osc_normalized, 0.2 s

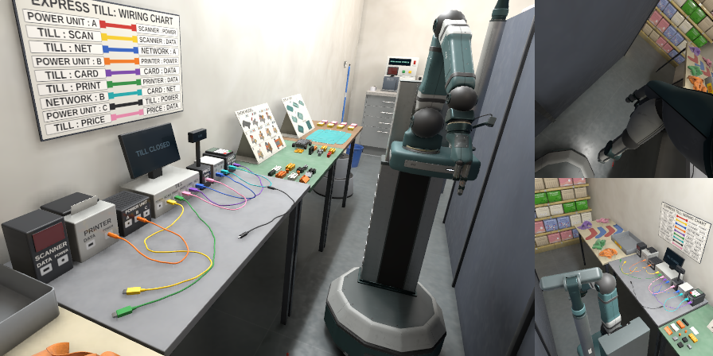R 413 72 1018, -21 12 -97, 97 -6 -22, 71, tips 15 -12 123, 16 106 124, 6 43 75. Base. Camera 1450 -183 1343, -89 -29 -36, -32 94 5

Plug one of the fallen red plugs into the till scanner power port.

[0.000, 0.000, 0.000, 0.000, 0.000, 0.000, -0.48, 0.000, 0.000, 0.000, 0.000, 0.000, 0.000, 0.000, 0.000, 0.000, -0.003, 0.000, -0.195]
